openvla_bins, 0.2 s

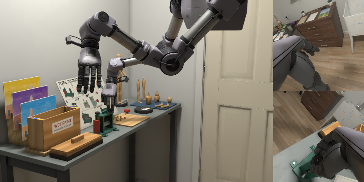R -135 97 1947, -1 98 20, -15 19 -97, 29, tips 15 25 124, 22 68 125, 5 69 126, -11 40 66, -27 37 59. L -190 -18 1246, -12 98 18, -15 -20 97, 96, tips 15 12 123, 26 -105 124, 5 -106 125, -16 -106 122, -40 -102 103. Base. Camera 601, 0 -98 -20

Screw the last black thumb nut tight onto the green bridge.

128 128 128 128 128 128 72 128 129 128 128 128 128 128 125 127 128 128 128 128 128 128 128 128 128 128 128 128 255 128 128 128 128 128 128 128 128 128 128 128 128 128 128 128 128 128 128
